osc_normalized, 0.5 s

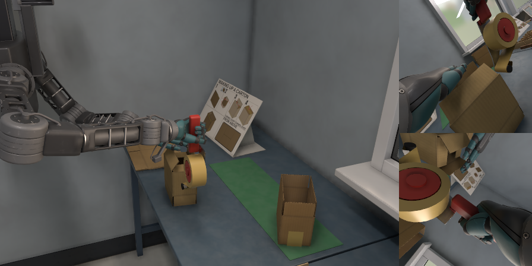R 623 -393 1142, 93 -34 -17, 32 94 -12, 0, tips 37 75 98, 19 39 76, 5 35 67, -9 31 65. L 548 -157 955, 37 -17 -92, -84 37 -40, 30, tips 55 -104 75, 27 -143 97, 4 -154 102, -18 -145 98. Base. Camera 233 -1428 1652, 29 86 -41, 95 -31 1

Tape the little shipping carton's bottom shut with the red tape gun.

[0.000, 0.000, 0.000, 0.000, 0.000, 0.000, 1.00, 0.000, 0.000, 0.000, 0.000, 0.000, 0.000, 0.000, 0.000, 0.000, 0.000, 0.000, 0.000, -0.145, 0.008, -0.121, 0.000, 0.000, 0.000, 0.38, 0.000, 0.000, 0.000, 0.000, 0.000, 0.000, 0.000, 0.000, 0.000, 0.000, 0.003, -0.004, 0.000, 0.000, 0.000]
